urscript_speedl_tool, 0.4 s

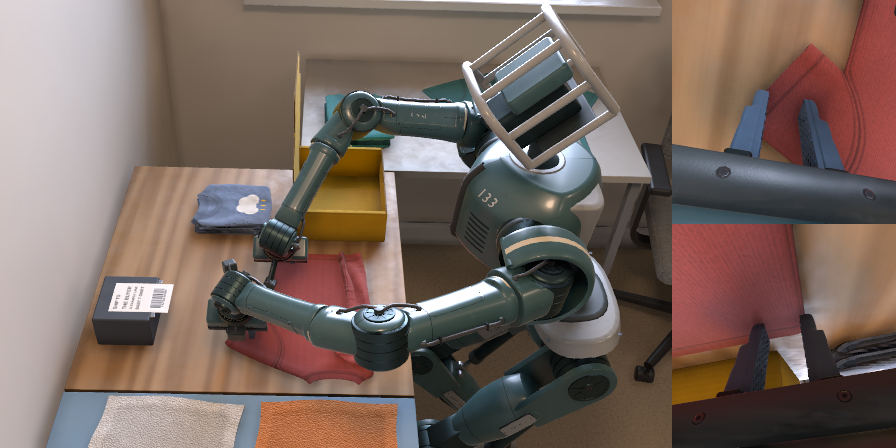R -80 1201 1256, 1 81 58, -100 1 1, 28. L -150 1198 1041, 0 93 38, 100 1 -1, 28. Base. Camera 1220, 2 66 75, 100 -3 0

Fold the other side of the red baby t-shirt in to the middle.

speedl(in_tool([0.007, 0.001, 0.011, 0.00, 0.00, 0.00]), a=5) # right
rq_move(189) # right
speedl(in_tool([-0.005, 0.000, 0.012, 0.00, 0.00, 0.00]), a=5) # left
rq_move(191) # left
set_base([0.000, 0.000, 0.000])
